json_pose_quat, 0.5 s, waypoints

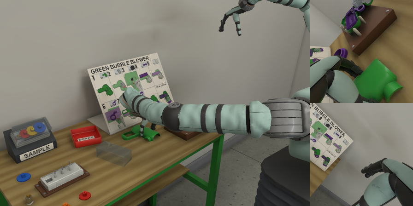R 553 -70 430, 0 0 -100, 100 0 0, 81, tips 13 -10 103, 18 89 104, 3 90 105. L 638 293 15, -1 7 -100, -21 98 7, 53, tips 13 -6 105, 17 -70 105, 3 -74 105. Base. Camera -264 932 674, 72 -54 -43, -59 -81 2
{"right": {"position": [0.553, -0.070, 0.430], "rotation": [0.001, 0.707, 0.707, 0.000], "gripper": 0.081, "thumb": [0.013, -0.010, 0.103], "index": [0.018, 0.089, 0.104], "middle": [0.003, 0.090, 0.105]}, "left": {"position": [0.638, 0.293, 0.015], "rotation": [0.002, 0.103, -0.994, -0.036], "gripper": 0.053, "thumb": [0.013, -0.006, 0.105], "index": [0.017, -0.070, 0.105], "middle": [0.003, -0.074, 0.105]}, "base": [0.000, 0.000, 0.000]}

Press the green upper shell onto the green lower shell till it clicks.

{"right": {"position": [0.552, -0.070, 0.430]}, "left": {"position": [0.638, 0.293, 0.065], "gripper": 0.036, "thumb": [0.014, -0.026, 0.103], "index": [0.017, -0.058, 0.104], "middle": [0.003, -0.065, 0.104]}}
